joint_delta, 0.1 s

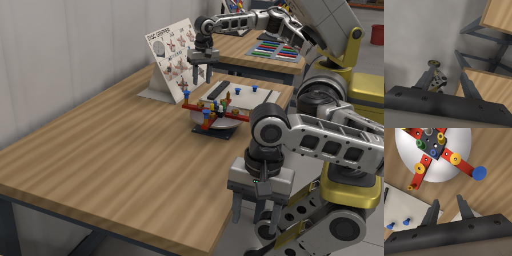R joints 112 35 -109 85 -72 87 91, 498 -183 140, 0 -1 -100, 70 71 -1, 42. L joints 82 137 -68 115 -77 103 -108, 107 548 162, 0 -1 -100, 100 1 0, 61. Torso joints 336. Base. Camera 12 1158 662, 32 -83 -45, -92 -38 5

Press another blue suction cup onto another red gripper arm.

R503603485562471499462500 B500500500
